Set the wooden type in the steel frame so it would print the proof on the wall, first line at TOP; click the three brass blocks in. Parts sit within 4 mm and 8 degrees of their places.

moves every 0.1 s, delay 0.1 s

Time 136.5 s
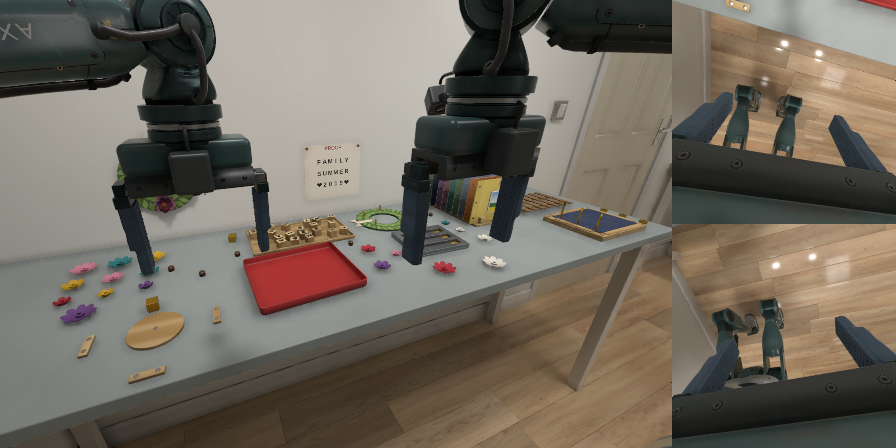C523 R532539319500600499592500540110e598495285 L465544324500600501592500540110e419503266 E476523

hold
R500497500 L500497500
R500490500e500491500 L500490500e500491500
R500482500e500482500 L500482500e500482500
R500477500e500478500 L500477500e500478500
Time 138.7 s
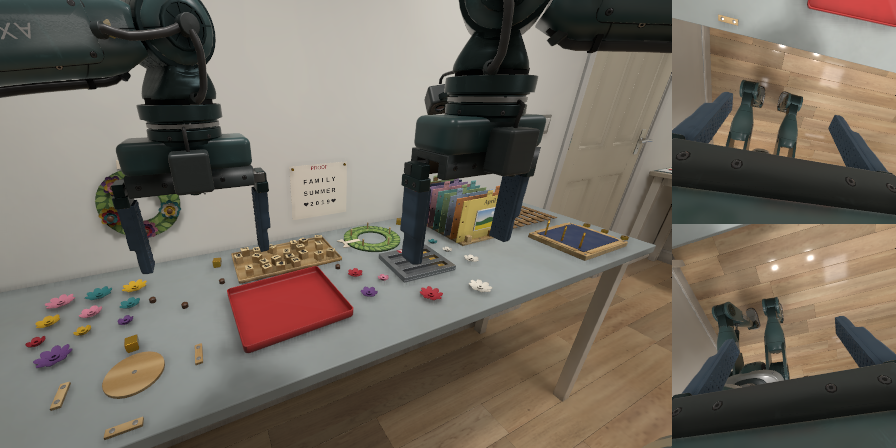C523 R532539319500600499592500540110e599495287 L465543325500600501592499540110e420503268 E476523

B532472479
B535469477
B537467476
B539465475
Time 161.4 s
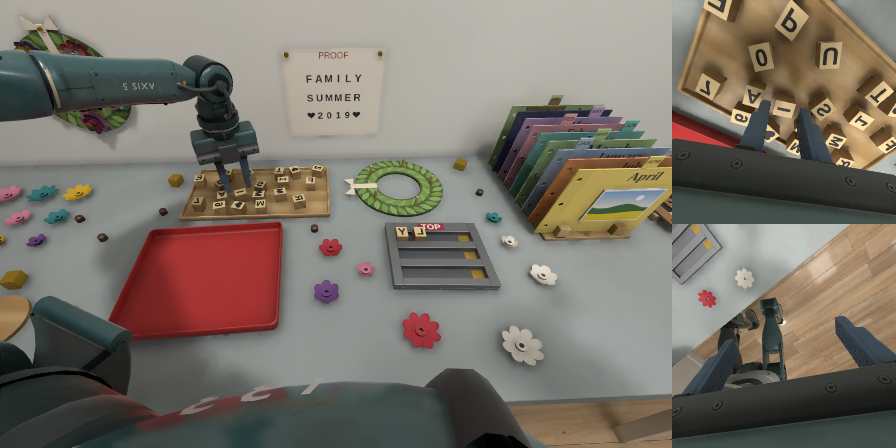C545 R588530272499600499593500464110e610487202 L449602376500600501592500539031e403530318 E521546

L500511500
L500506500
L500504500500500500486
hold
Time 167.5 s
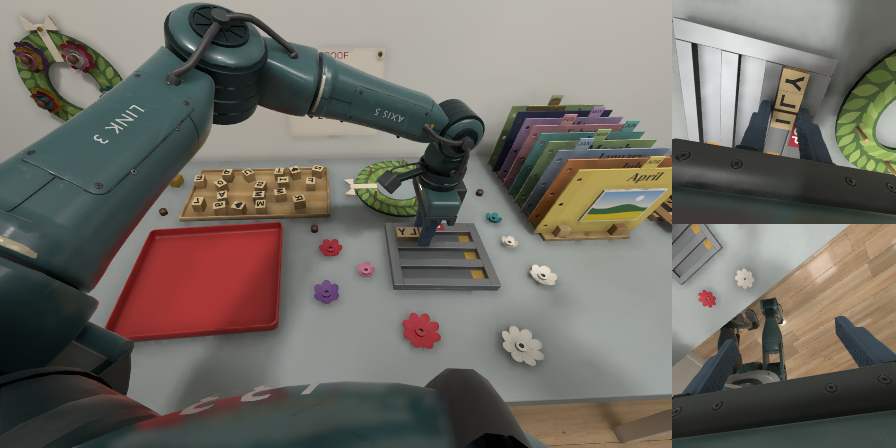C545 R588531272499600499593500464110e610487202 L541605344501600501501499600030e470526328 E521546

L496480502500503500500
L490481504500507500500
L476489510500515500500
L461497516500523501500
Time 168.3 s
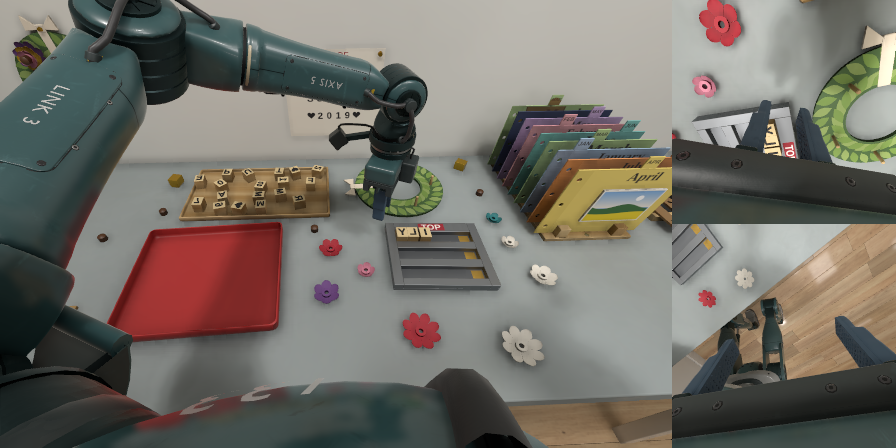C545 R588531272499600499593500464110e610487202 L516597355501600501552499586030e444522330 E521546

L447500522500533501500
L447501522500533501500
L450504520499531501500
L457505518499527501500
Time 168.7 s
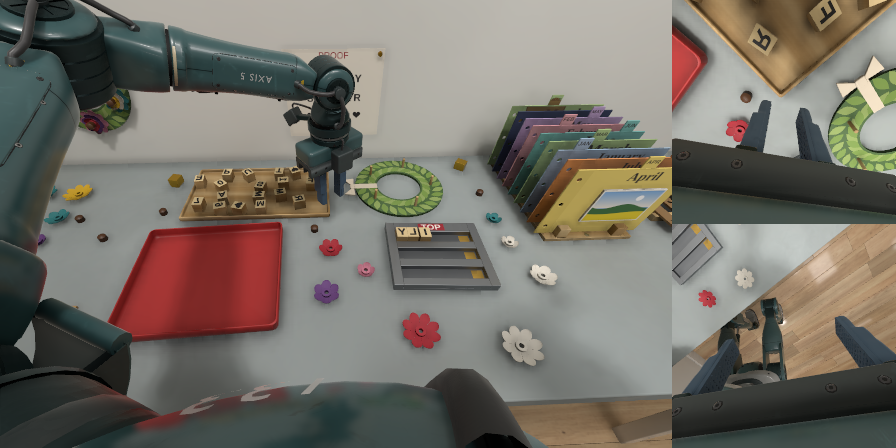C545 R588531272499600499593500464110e611487202 L492598365501600501586499551030e426525328 E521546

L471505512500519500500
L485504506500510500500
L494502502500504501500
hold
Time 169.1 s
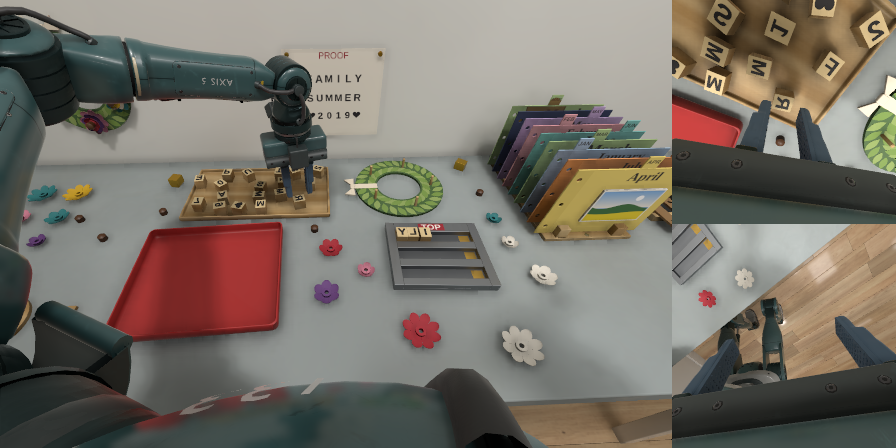C545 R588531272499600499593500464110e611487202 L481600370500600501596499528030e421527327 E521546

hold
hold
L501507500
L501513501501500499500
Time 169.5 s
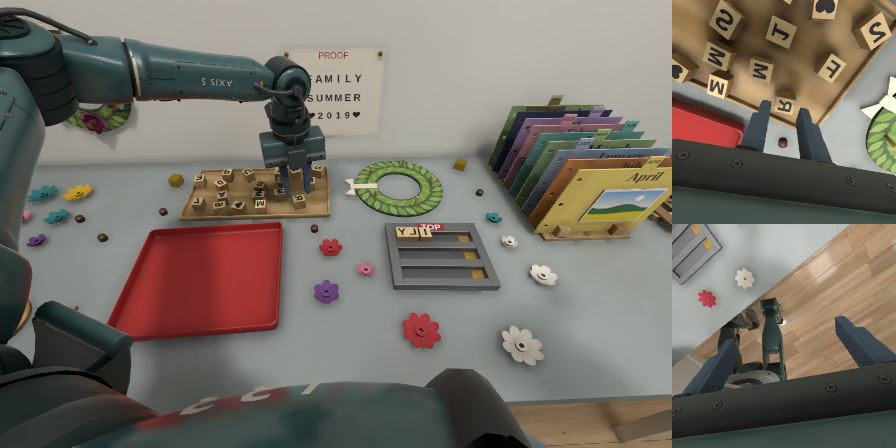C545 R588531272499600499593500464110e610487202 L481601370500600501596500528030e421528327 E521546

L500514501
L500511500
L500507500
L500504500500500500487
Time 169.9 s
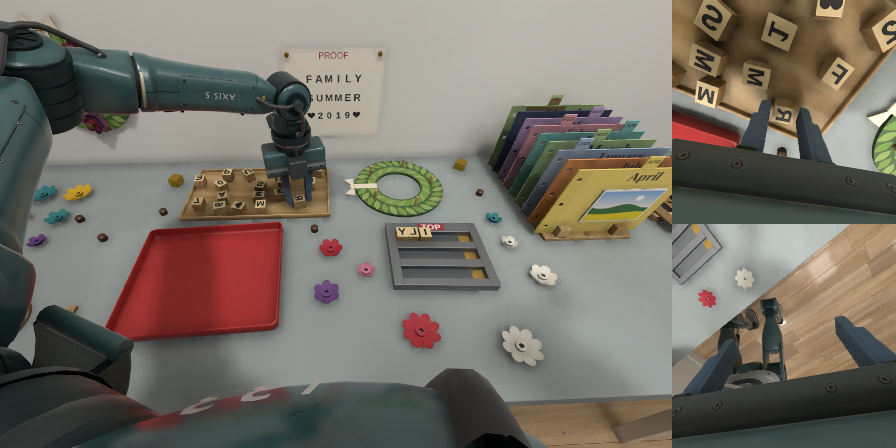C545 R588531272499600499593500464110e610487202 L481606370501600501596499528030e422530327 E521546

hold
hold
hold
hold
L500500500500500500493
L500500500500500500504
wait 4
L500494500
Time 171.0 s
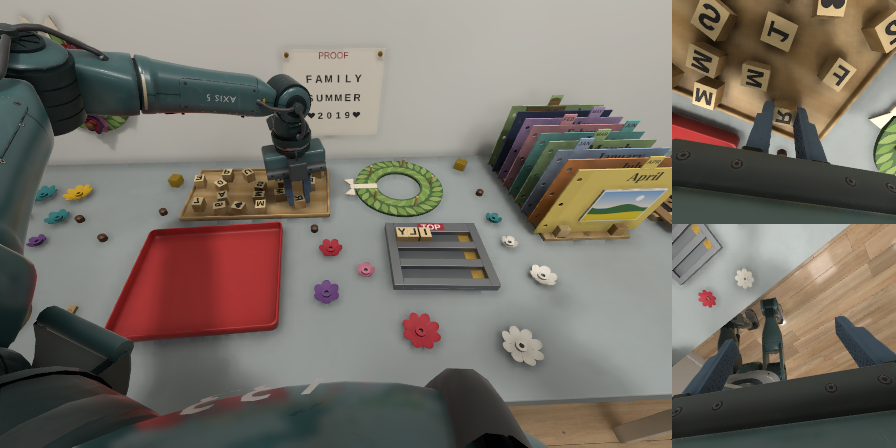C545 R588531272499600499593500464110e610487202 L481606370501600501596499528023e422530327 E521546

L501487500
L502479499500499500500e500488498
L505475496500496500500
L517482488500489500500
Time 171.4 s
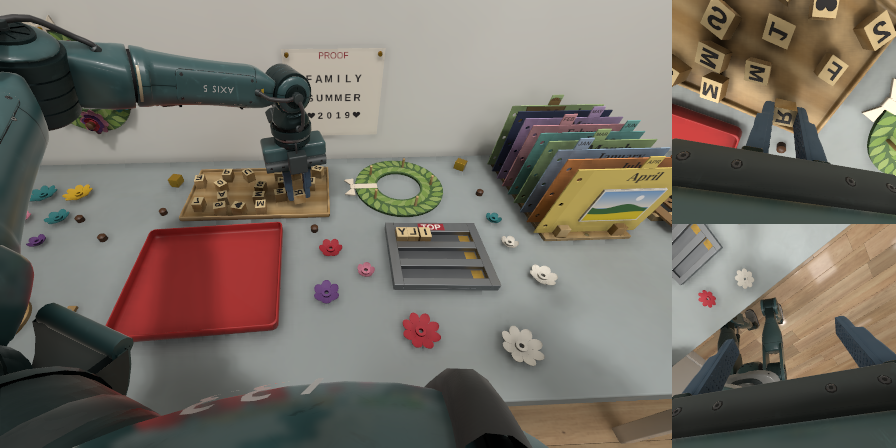C545 R588530272499600499593500464110e610487202 L482599370501600502596499529023e421526326 E521546

L530493481500480500500
L541499474500472500500
L548500469500467500500e531491506
L550500467499466499500e536488505
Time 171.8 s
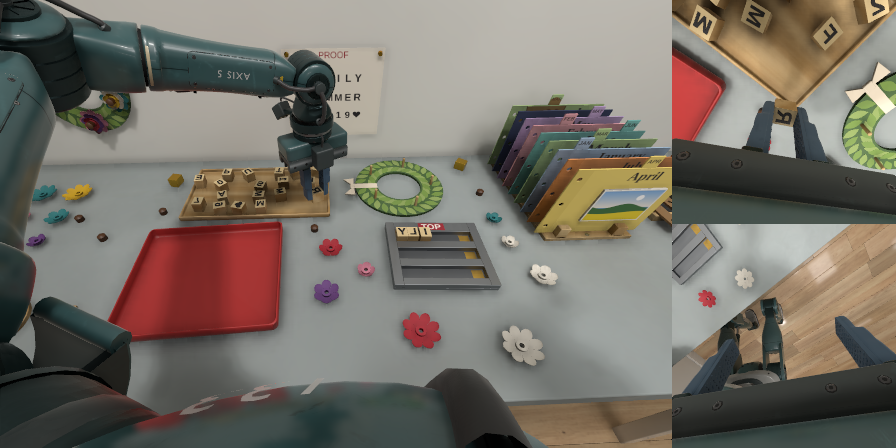C545 R588530272499600499593500464110e610487202 L496596360500600502580499560023e432522328 E521546

L550500466500465499500e539491504
L550500467500464500500e541493502
L549500467500465499500
L546501470500468499500
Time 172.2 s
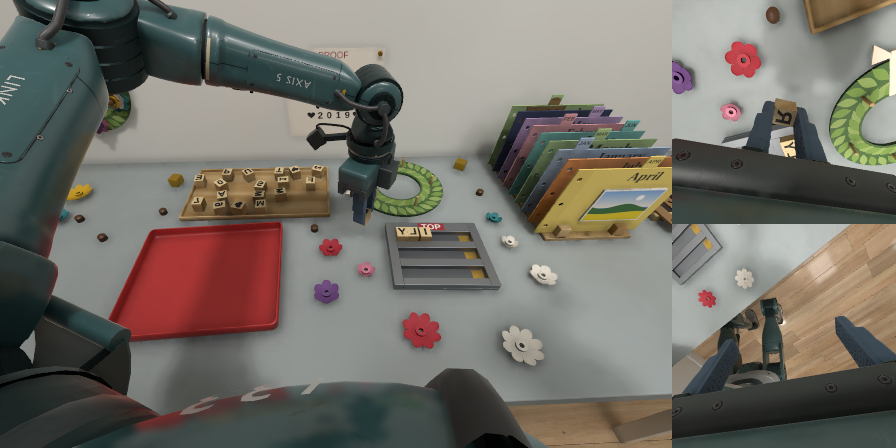C545 R588530272500600499593500464110e610487202 L519596345500600501539499592023e450518329 E521546

L541504474500472499500
L528504482499480499500
L514502490500489500500
L505501496500496500500
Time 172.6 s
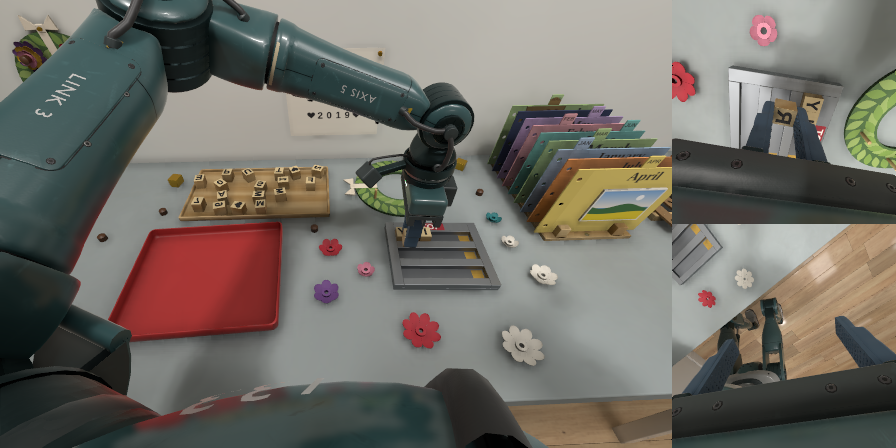C545 R588530272499600499593500464110e610487202 L534597335501600501503499600023e462518328 E521546

hold
hold
hold
L499507501
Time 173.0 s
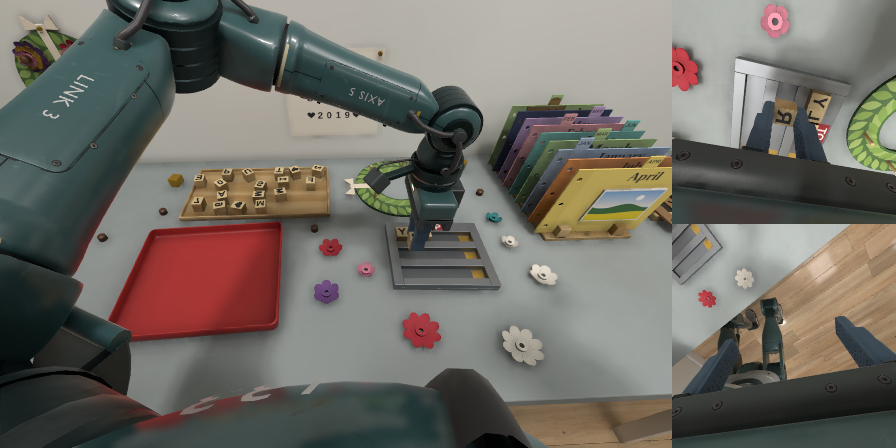C545 R588530272499600499593500464110e610487202 L535598334501600501502499600023e462519328 E521546

L498515501500499500500
L496515501
L493511500
L493508500
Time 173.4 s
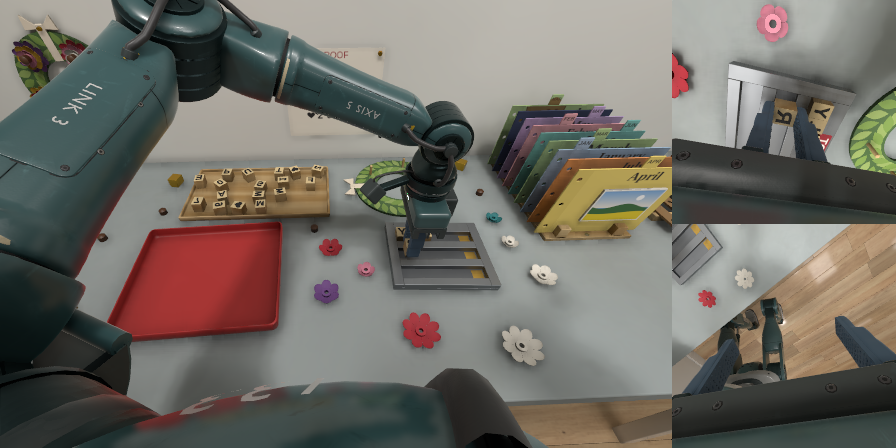C545 R588530272499600499593500464110e610487202 L533603334501600501501499600023e462521329 E521546

L495507500
L497504500
L499502500
L500501500500500501500
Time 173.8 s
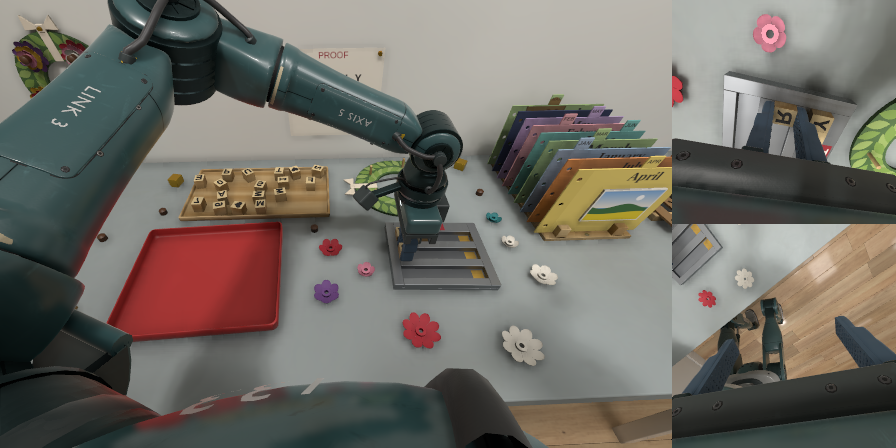C545 R588530272499600499593500464110e610487202 L531605334501600501501499600023e461522329 E521546

hold
hold
L499499500500500500510
L499499500500500500507
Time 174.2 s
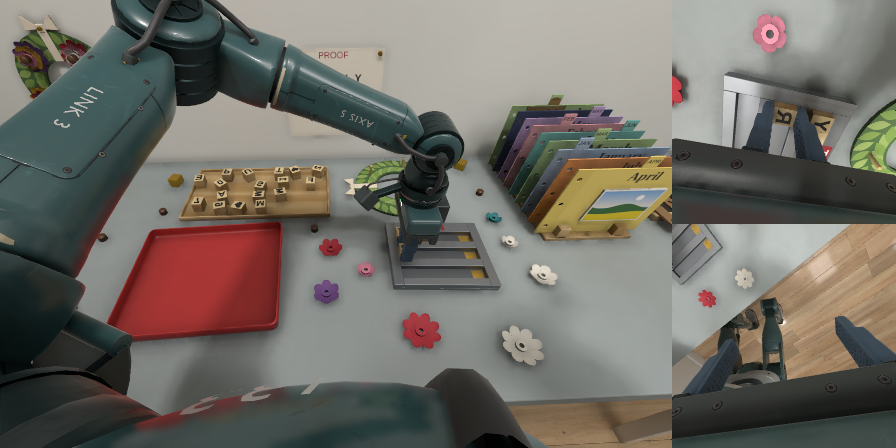C545 R588530272499600499593500464110e610487202 L531605334501600501501499600024e461522329 E521546

hold
hold
L501500500
hold
hold
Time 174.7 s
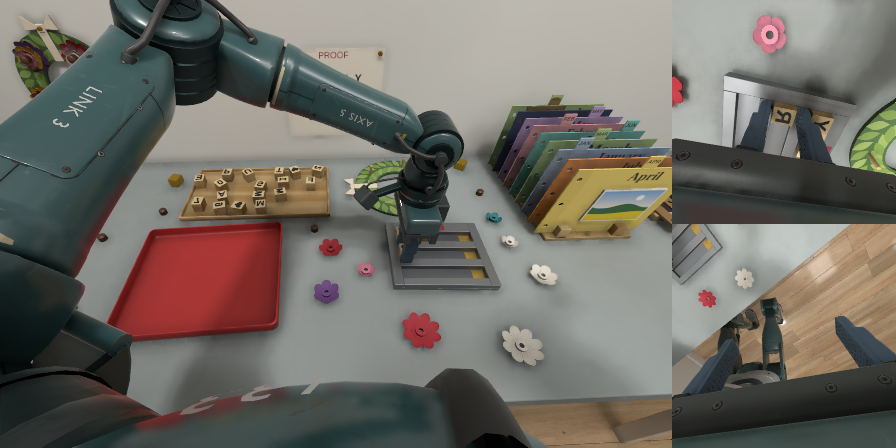C545 R588530272499600499593500464110e610487202 L531605334500600501501499600030e461522329 E521546

hold
L500493500
L499485500e497489498
L495481502
L488483506
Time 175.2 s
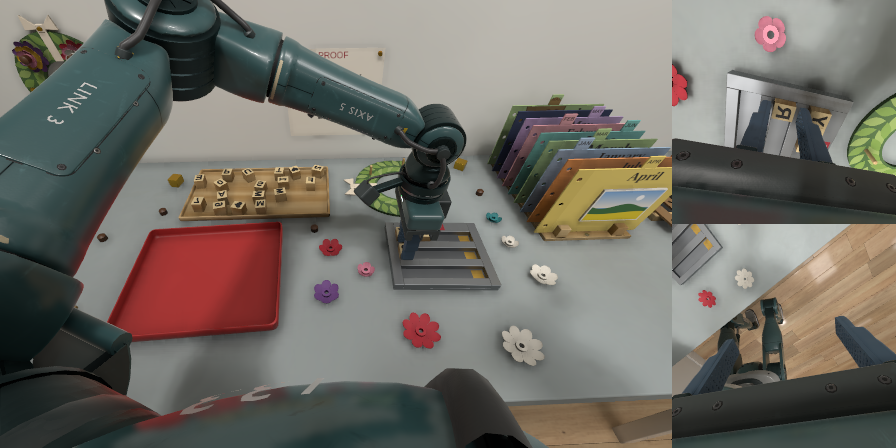C545 R588531272499600499593500464110e610487202 L531601334500600501501499600030e459519329 E521546

L472490513500499500500
L457496521500498500500
L446500526500497500500
L441501529500497500500e449501496
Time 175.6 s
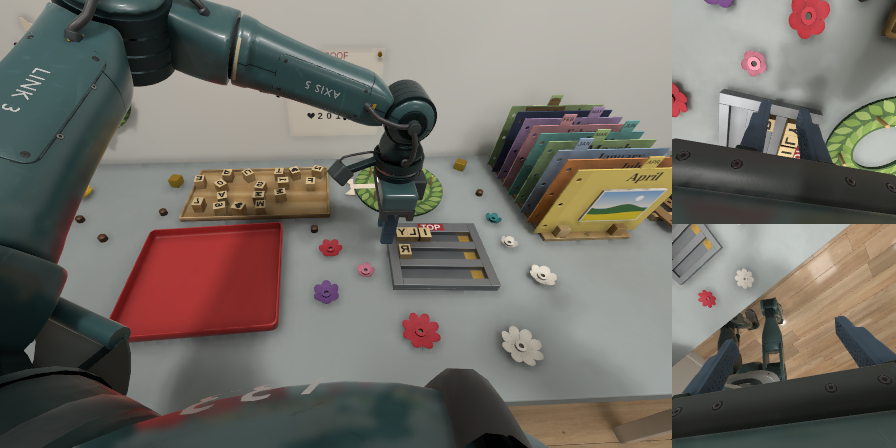C545 R588531272499600499593500464110e611487202 L516597342501600501499499600030e442517329 E521546

L440501529500498500500e450501492
L439500529500498500500e453504490
L439500528499497500500e456506488
L440500529500497501500e459511487
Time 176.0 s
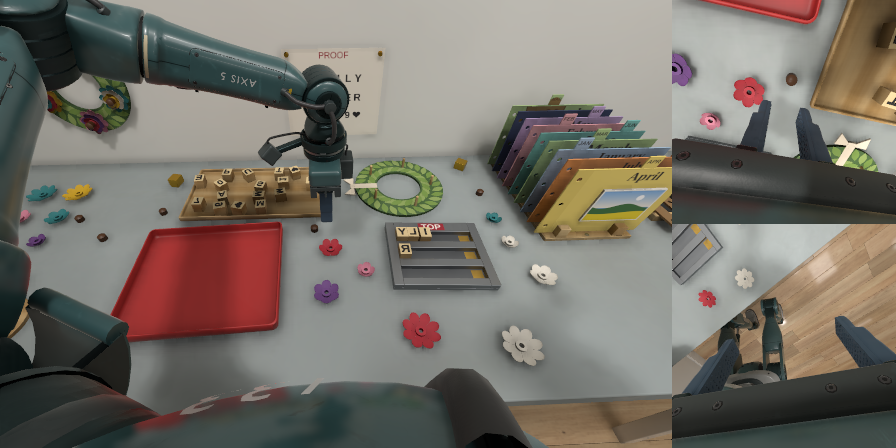C545 R588530272499600499593500464110e611487202 L489597355501600501495499600030e421519324 E521546

L440500529500497501500e462518487
L439501529e467515486
L439501529500498500500
L440500530500497500500
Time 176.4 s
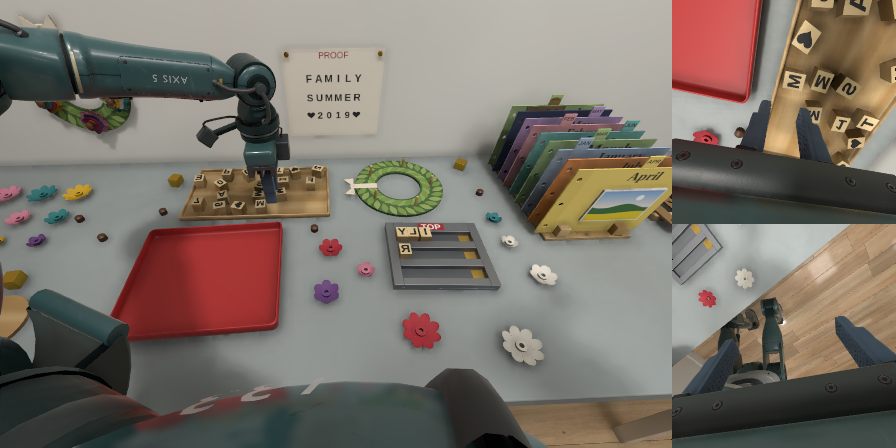C545 R588530272499600499593500464110e611487202 L462597368501600501491499600030e405525318 E521546

L441500529500497501500
L441501529500497501500
L444504527
L452506524501498500500e500504501
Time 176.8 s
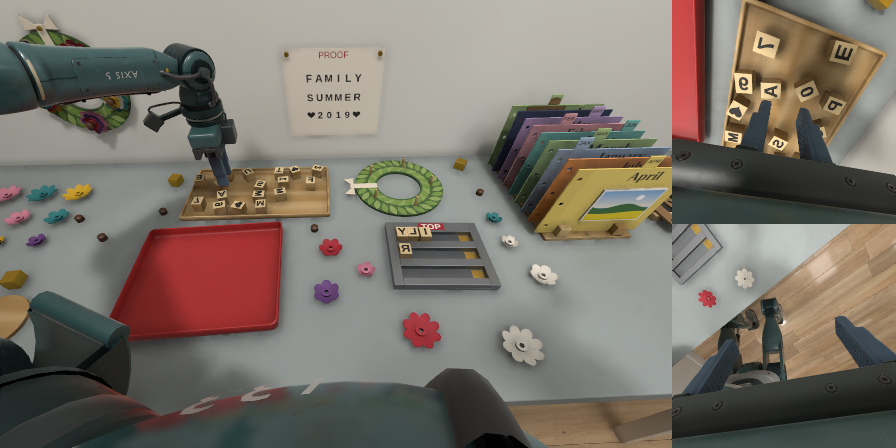C545 R588530272499600499593500464110e610487202 L435597381500600500486500599030e401529315 E521546

L468505517
L483503509
hold
L499500501
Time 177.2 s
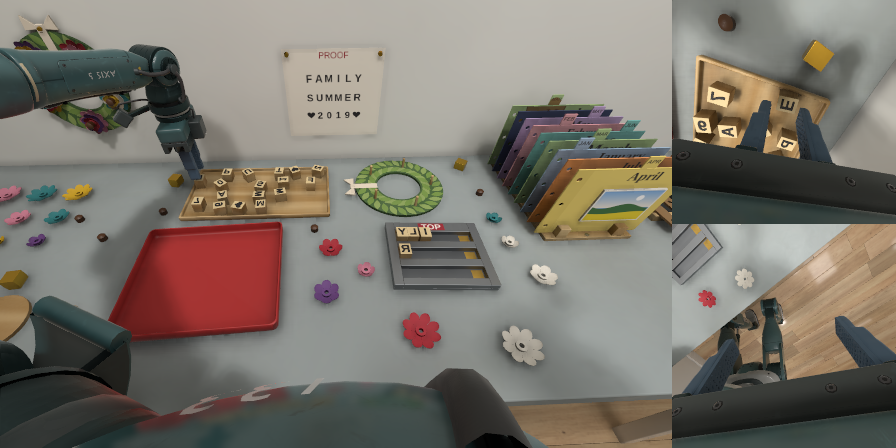C545 R588530272499600499593500464110e610487202 L423599388501600501485499599030e401530316 E521546

hold
hold
L501507500500499500500
L502513501
L501514501
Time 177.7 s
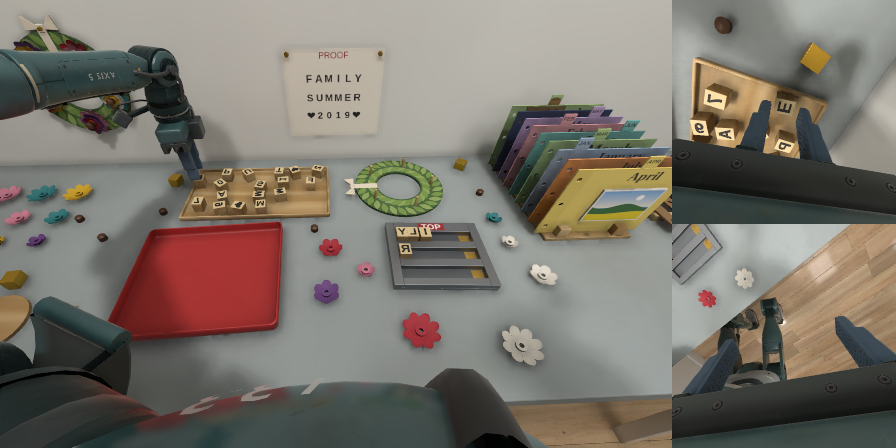C545 R588530272499600499593500464110e610487202 L423602388500600501484499599030e402531317 E521546

L500511500
L500507499
L500503500500500500487
hold
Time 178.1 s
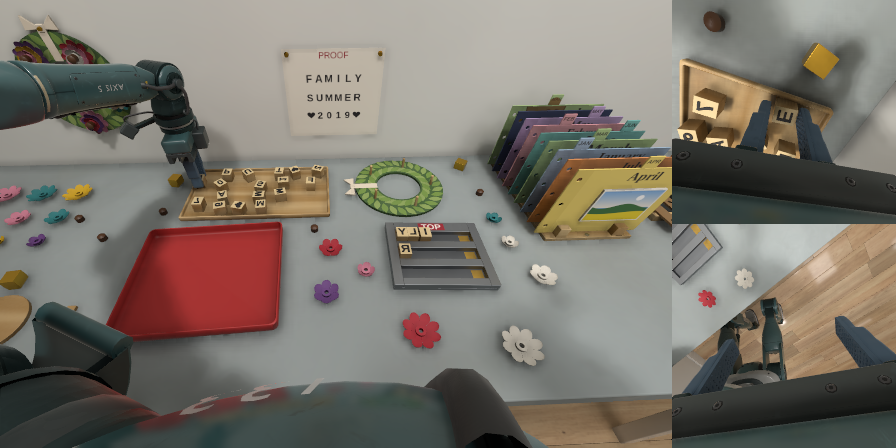C545 R588530272499600499593500464110e610487202 L423606388500600501484499599030e402532317 E521546

L500501500
hold
hold
L500501500500500500493
L500501500500500500504
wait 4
L500495500
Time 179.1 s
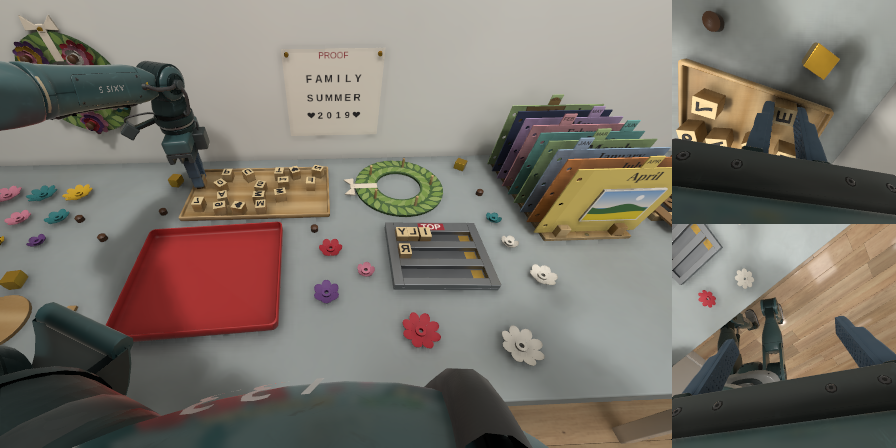C545 R588530272499600499593500464110e610487202 L423606388500600501484499599023e402532317 E521546

L501488500
L503479500
L506475497
L520482491
